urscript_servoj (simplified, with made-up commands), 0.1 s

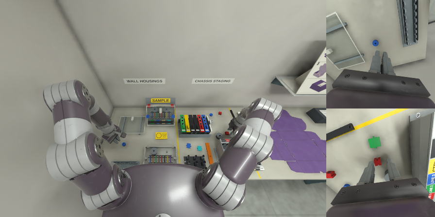R joints 41 59 18 70 -1 34 -122, 422 -502 54, -1 -1 -100, -99 13 1, 37. L joints 22 19 40 110 0 12 39, 329 298 119, -1 0 -100, -88 48 1, 9. Torso joints 796. Base. Head 0 52. Camera 18 -1 846, 62 0 -78, 0 -100 0
right: servoj([0.7094, 1.0310, 0.3055, 1.2173, -0.0208, 0.5898, -2.1344])
right: rq_move(154)
left: servoj([0.3877, 0.3309, 0.6976, 1.9220, -0.0080, 0.2009, 0.6864])
left: rq_move(230)
set_torso([0.796])
set_base([0.000, 0.000, 0.0000])
set_head([-0.0015, 0.8993])

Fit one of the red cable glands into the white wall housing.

right: servoj([0.7039, 1.0450, 0.3048, 1.2065, -0.0160, 0.5847, -2.1373])
left: rq_move(229)
set_base([0.000, 0.000, 0.0001])
